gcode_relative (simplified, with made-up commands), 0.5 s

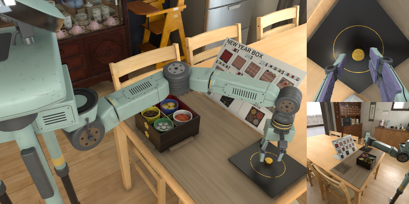R 838 -182 775, 1 0 -100, -84 53 -1, 46. Base. Camera 241 -670 1523, 25 76 -60, 94 -34 -3

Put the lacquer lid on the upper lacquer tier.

G91 G1 X-0.1 Y0.2 Z-22.4 A0.0 B0.0 C0.0 S6.0
